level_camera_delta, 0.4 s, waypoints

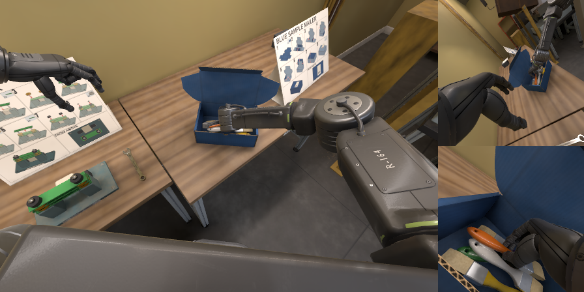R 17 579 488, -1 99 15, -3 -15 99, 6, tips 11 27 104, 20 45 106, 6 47 106, -9 36 47, -18 35 43. L -297 272 301, 13 98 12, -70 18 -69, 60, tips 12 -3 105, 20 -75 106, 5 -76 106, -8 -34 55, -18 -33 50. Base. Head 6 57. Camera 626, 0 84 54, 100 0 0

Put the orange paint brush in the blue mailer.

R500500500500500500506t499497499i500504499m500504500r500499500l500499501 L500500500500500500499t500499500i500500500m500500500r500500500l500500499 B500500500
